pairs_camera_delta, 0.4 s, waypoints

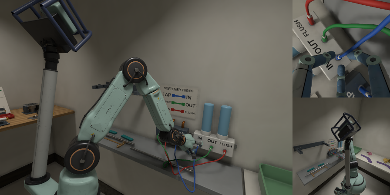R 289 283 836, 71 41 58, -70 33 63, 31, tips 0 -23 146, 20 12 146, -21 12 147. Base. Camera 542, 4 -98 -19

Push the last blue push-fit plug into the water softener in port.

position x=-49 y=-29 z=-16 rotation rx=+0.0 ry=-0.1 rz=+0.4 grip=-1 thumb thumb_x=+0 thumb_y=-1 thumb_z=+0 index index_x=+0 index_y=+0 index_z=+0 middle middle_x=+0 middle_y=+0 middle_z=+0 | base forward=+0 left=+0 turn_left=+0.0
